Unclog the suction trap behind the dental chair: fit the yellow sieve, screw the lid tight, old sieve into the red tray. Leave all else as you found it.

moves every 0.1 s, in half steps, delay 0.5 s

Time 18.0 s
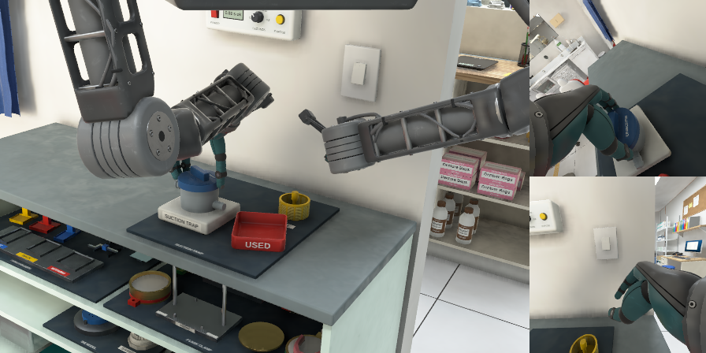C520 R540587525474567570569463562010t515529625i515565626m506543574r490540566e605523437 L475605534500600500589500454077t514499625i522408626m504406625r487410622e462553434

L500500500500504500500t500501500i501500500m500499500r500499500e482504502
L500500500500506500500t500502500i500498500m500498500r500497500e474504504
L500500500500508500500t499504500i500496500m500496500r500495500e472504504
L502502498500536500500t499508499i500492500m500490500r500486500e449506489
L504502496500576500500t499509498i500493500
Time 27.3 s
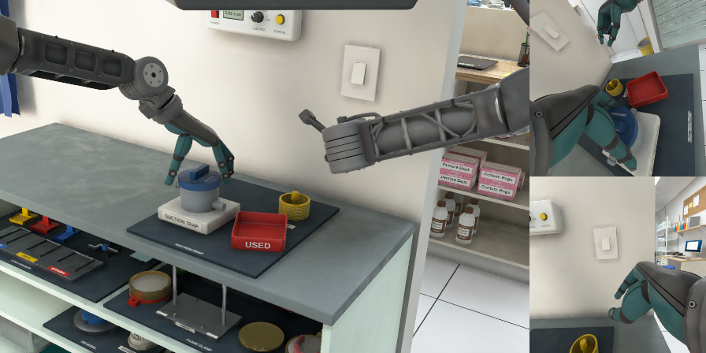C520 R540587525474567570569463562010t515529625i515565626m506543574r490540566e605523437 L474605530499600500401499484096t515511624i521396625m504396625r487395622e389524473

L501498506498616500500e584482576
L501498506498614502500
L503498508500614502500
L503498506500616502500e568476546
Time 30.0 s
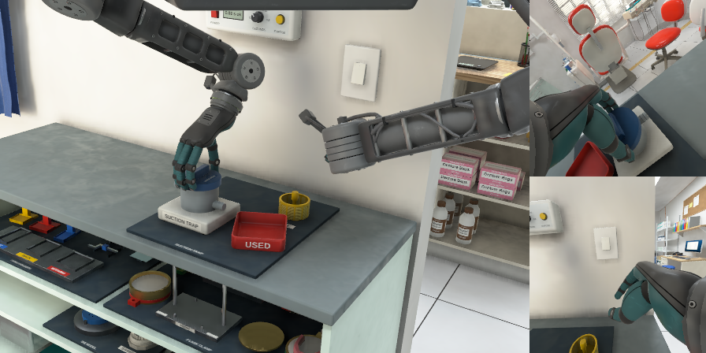C520 R540587525474567569569463562010t515529625i515565626m506543574r490540566e605523437 L474605532499600500561500579081t515502625i521406625m504406625r487410622e426514511

L497500492500390498500
L499500492500386500500
L501500492500386500500e426520449
L501500492500384500500e419514441
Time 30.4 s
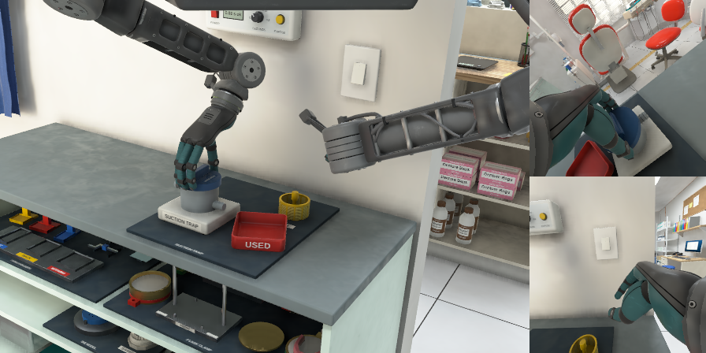C520 R540587525474567570569463562010t515529625i515565626m506543574r490540566e605523437 L474604533500600500560500580078t515498626i521405626m504404625r487408622e426514511

L501500492500384498500e416514430
L503500492502386498500e418512423
L503500494502386500500e423508419
L503500494502386500500
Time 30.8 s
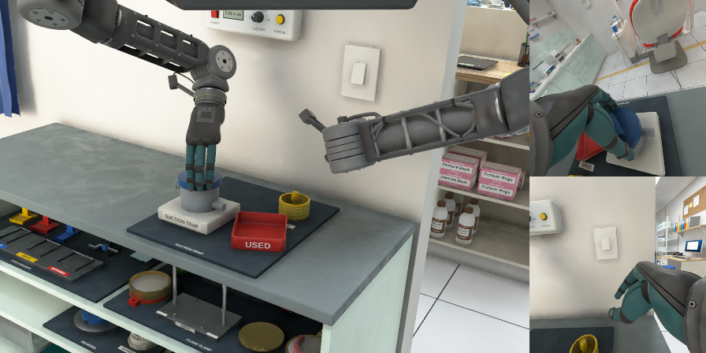C520 R540587525474567569569463562010t515529625i515565626m506543574r490540566e605523437 L474604532500600500493500600078t515500626i521407626m504406625r487409622e416518505

L505500494502396500500
L504500496502406500500e462510428
L504500496502412500500t505456496m500516500
L504500496502416500500
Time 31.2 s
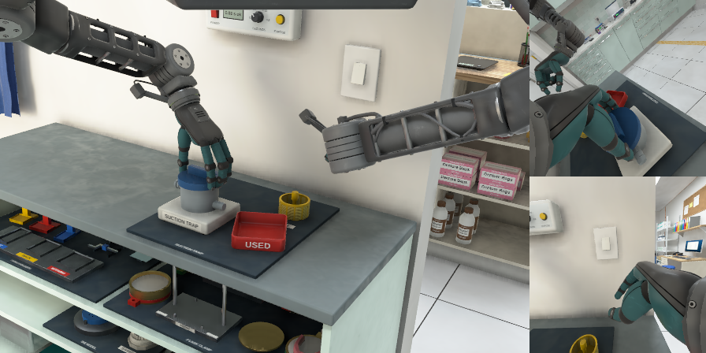C520 R540587525474567569569463562010t515529625i515565626m506543574r490540566e605523438 L474604531500600500421500562078t514500626i521407626m504406625r487409622e400521491

L504500496500418500500
L506500497500416502500
L506500497502410502500
L506500499502404502500t506456496
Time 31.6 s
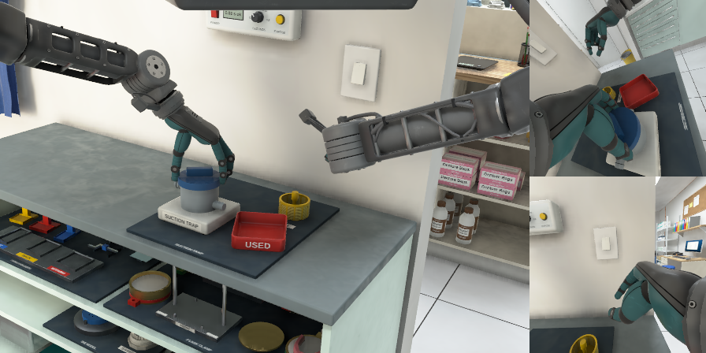C520 R540587525474567569569463562010t515529625i515565626m506543574r490540566e605523438 L475604531500600499400500490078t513499626i521406626m504405625r487409622e389522476

L506500499500396502500
L506500501500388502500m501517499r501507500
L504500500500384504500
L504500502500384504500i499528500r500505500e635556474
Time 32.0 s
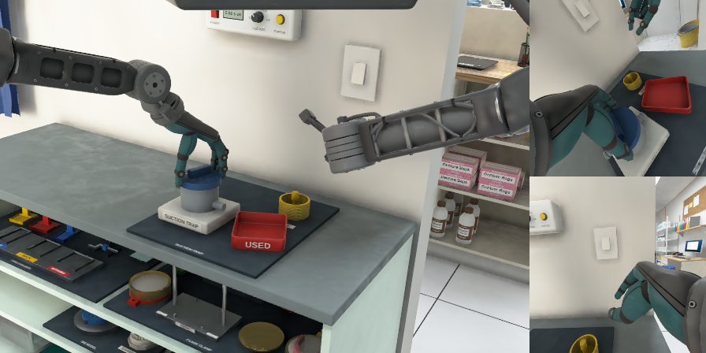C520 R540587525474567569569463562010t515529625i515565626m506543574r490540566e605523437 L475604531501600499424500435078t514499626i521406626m503405625r487409622e389530461

L504498502500384504500r500499500
L502498502500384502500
L500498502500384502500e639520522
L500496502500398502500t502457496r500504500
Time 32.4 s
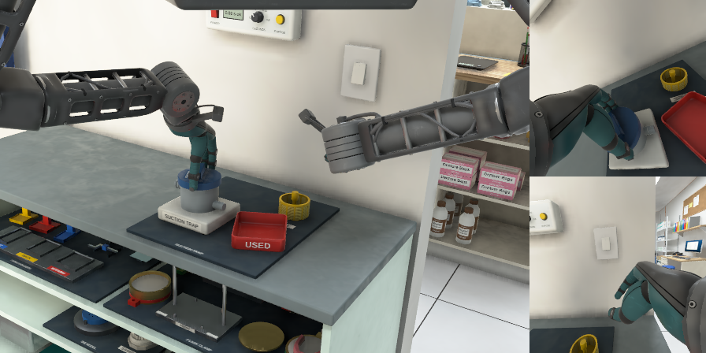C520 R540587525474567569569463562010t515529625i515565626m506543574r490540566e605523437 L475604532501600500488500401078t515499626i521406626m503405625r487409622e406545445

L502494500500440502500
L502492500t501457496m500516499r500502500
Lr501498500
hold
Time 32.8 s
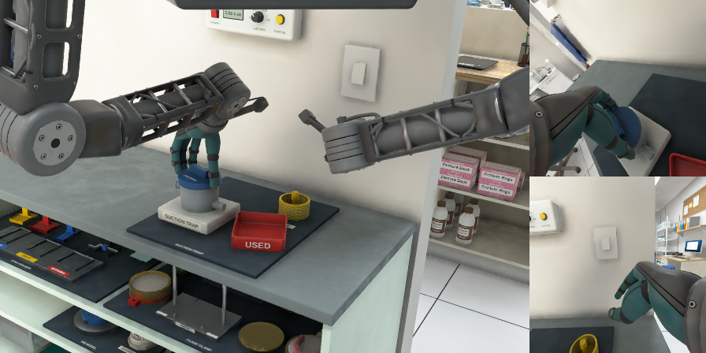C520 R540587525474567570569463562010t515529625i515565626m506543574r490540566e605523437 L475604533501600500566499425078t517499626i520406626m504405625r487410622e434555441

Lt500457496r501500500
Lt499457496r500506500
hold
L500498500m501516499r500502500
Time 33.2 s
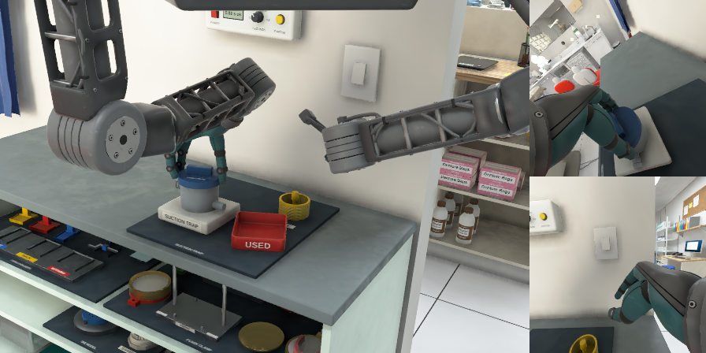C520 R540587525474567570569463562010t515529625i515565626m506543574r490540566e605523437 L474603533501600500593500463078t517499626i520406626m504406625r487411622e449556445

L500486500r500497500
L498470502
L479462514t499457496r501503500
L453462530498504500500r500507500
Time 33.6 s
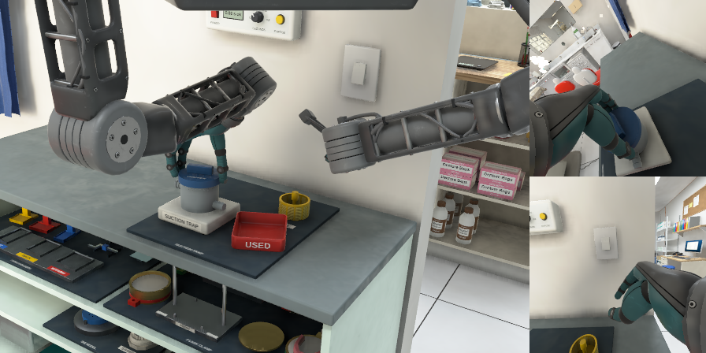C520 R540587525474567569569463562010t515529625i515565626m506543574r490540566e605523437 L475603533500600500593500463078t517499626i520406626m503405625r488410622e450556445

R486500503496496496500 L430476546498508500500e458498526
R469500505491488491500 L417492555500510500500t501457496r500501500e449496528
R451498508487482487500 L409502558500510502500r501498500e447494527
R441498509483476482500 L409504558500510500500e451494528
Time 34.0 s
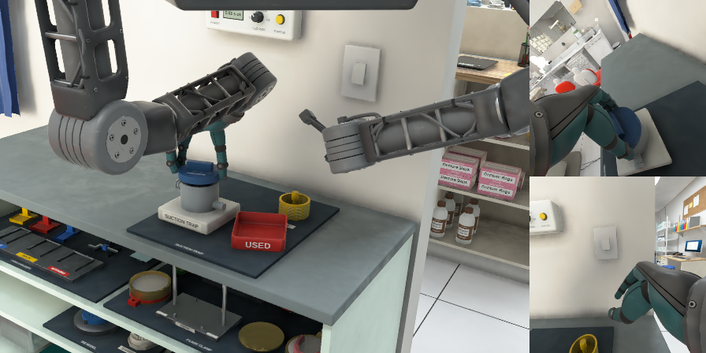C520 R540587525474567569569463562010t515529625i515565626m506543574r490540566e605523437 L475600533500600500593500463078t515499626i520406626m504405625r487409622e450556445

R435498510482474480500 L409504558500510500500r500504500e453492528
R435498510480474480500 L409504558500510500500t501458496r500507500e445488531
R433498510479474482500 L413514557500510500500e433480536
R433498510481472482500 L415526555502510500500r500499500e439480533
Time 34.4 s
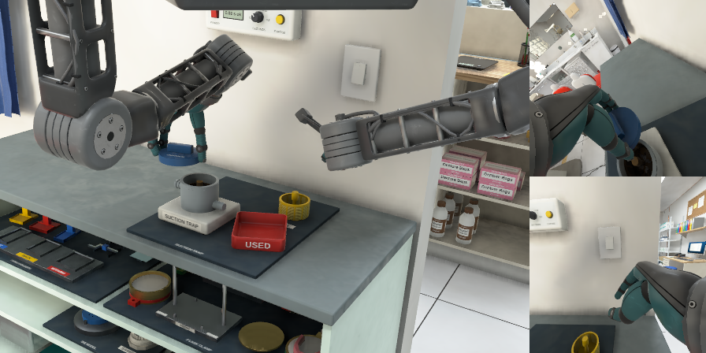C520 R537587525473570566566463566010t515529625i515565626m506543574r490540566e604524438 L462595541500600500591500458078t515499626i520406626m504405626r487410622e442555450

R433498512482472480500e473538528 L428542546502510500500t502457496r500497500e460484525
R435498510482474480500e476546544 L445558535500508500500
R433498510480474480500e468548547 L464568523500506500500r501506500
R433500510480474480500e467550557 L479570512
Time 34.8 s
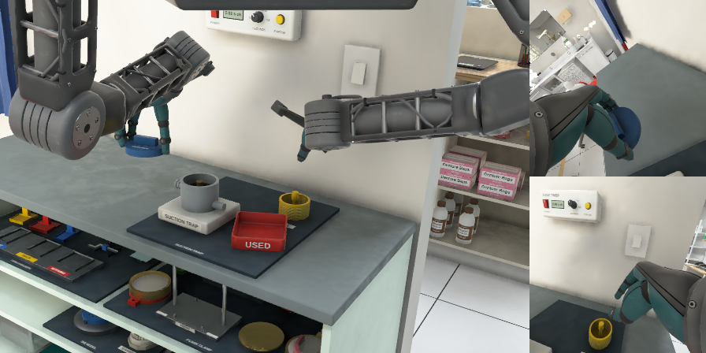C520 R524588527473581552548465580010t515529625i515565626m506543574r490540566e599528438 L443596554500600499588499452078t514499626i521406626m504405626r487410622e432553456

R431500510480472480500e469554578 L492566503502502500500
R433500510480472480500e468554594 L498560502r500498500
R433500510480474480500e461550599 L500552500
R431502510480474480500e453544602 L500544500r500499500
